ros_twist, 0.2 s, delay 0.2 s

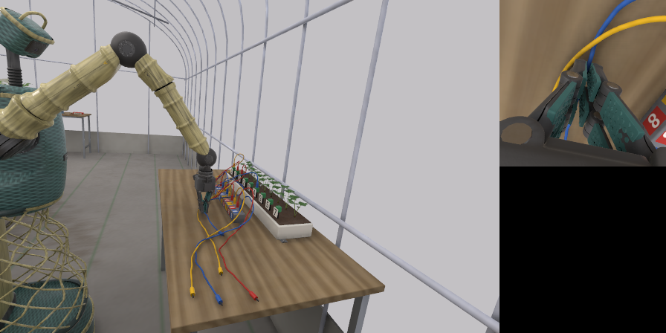R 764 -294 37, 0 0 -100, 100 5 0, 4. Base. Camera 486 -1358 498, 40 89 -23, 92 -39 10

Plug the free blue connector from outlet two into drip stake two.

twist: {linear: {x: -0.028, y: 0.157, z: -0.024}, angular: {x: 0.03, y: -0.02, z: -0.22}}
gripper: {position: 0.000}
cmd_vel: {linear: {x: 0.000, y: 0.000}, angular: {z: 0.00}}
